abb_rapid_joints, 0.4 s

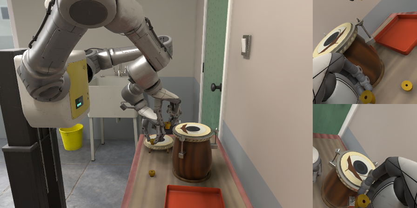R joints 120 67 -115 129 -109 36 -115, 485 -117 285, 1 1 -100, 84 54 1, 21, tips 16 32 134, 26 69 135, 6 70 135, -11 47 60. L joints 97 38 -100 134 -137 72 -70, 422 25 147, -1 0 -100, -94 35 0, 20, tips 16 -32 134, 26 -68 135, 8 -70 135, -11 -47 60. Torso joints 697. Base. Camera 480 -928 595, -4 96 -28, 100 4 -1
T_ROB_R: MoveAbsJ [120.4,67.4,-115.2,129.0,-109.4,36.5,-114.9], vmax, fine, tool0;
T_ROB_R: g_MoveTo 21.0;
T_ROB_R: Set_thumb [15.5,32.1,134.1];
T_ROB_R: Set_index [25.6,68.9,135.1];
T_ROB_R: Set_middle [6.2,69.8,134.9];
T_ROB_R: Set_ring [-10.7,47.0,60.1];
T_ROB_L: MoveAbsJ [97.0,38.0,-100.1,134.2,-136.9,72.4,-70.0], vmax, fine, tool0;
T_ROB_L: g_MoveTo 20.3;
T_ROB_L: Set_thumb [15.6,-32.2,133.6];
T_ROB_L: Set_index [26.1,-67.8,135.2];
T_ROB_L: Set_middle [7.6,-69.7,135.0];
T_ROB_L: Set_ring [-10.8,-47.1,60.2];
Set_torso [696.7];
Set_base [0.0,0.0,0.0];

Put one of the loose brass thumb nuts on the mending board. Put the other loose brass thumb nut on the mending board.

T_ROB_R: MoveAbsJ [111.6,69.5,-111.7,141.6,-127.4,45.8,-97.7], vmax, fine, tool0;
T_ROB_R: g_MoveTo 6.5;
T_ROB_R: Set_thumb [14.6,45.0,130.2];
T_ROB_R: Set_index [24.5,62.7,133.4];
T_ROB_R: Set_middle [6.5,64.1,133.1];
T_ROB_R: Set_ring [-10.6,46.4,60.2];
T_ROB_L: MoveAbsJ [86.4,32.1,-105.3,128.3,-148.9,74.9,-67.0], vmax, fine, tool0;
T_ROB_L: g_MoveTo 5.5;
T_ROB_L: Set_thumb [12.1,-43.7,130.6];
T_ROB_L: Set_index [24.8,-61.7,133.7];
T_ROB_L: Set_middle [7.3,-64.3,133.1];
T_ROB_L: Set_ring [-10.8,-46.4,60.3];
Set_base [-0.1,0.0,0.0];
